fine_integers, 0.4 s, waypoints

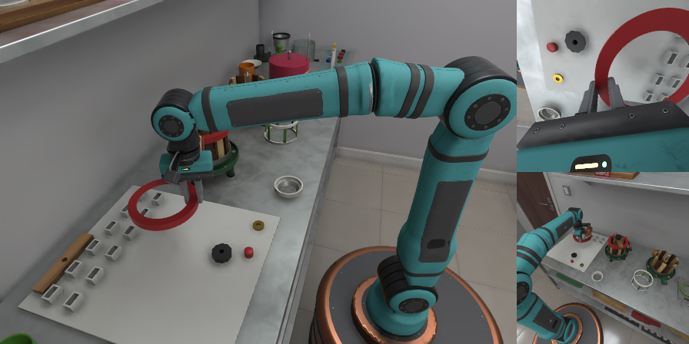R 620 -178 970, 0 0 -100, 99 -15 0, 19. Base. Camera 600 414 1499, -18 -76 -62, -97 25 -2
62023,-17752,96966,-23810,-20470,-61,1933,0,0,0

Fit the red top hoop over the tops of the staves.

54309,-30191,104558,-23890,-20405,-17,0,11,-15,3
